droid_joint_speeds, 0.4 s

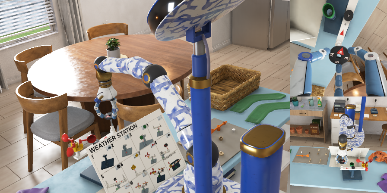R joints 15 46 20 55 -14 81 8, 647 -59 245, 0 0 -100, 99 -12 1, 53, tips 0 -33 146, 31 18 147, -30 18 146. Torso joints 584. Base. Camera -594 828 1048, 67 -60 -43, -70 -71 -10

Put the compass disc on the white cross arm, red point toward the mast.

[0.00, -0.01, -0.01, 0.05, 0.01, -0.05, 0.04, 0.73, 0.000, 0.000, 0.000, 0.000, 0.000, 0.000, 0.000, 0.000, 0.000, 0.000, 0.000, 0.000, 0.000]
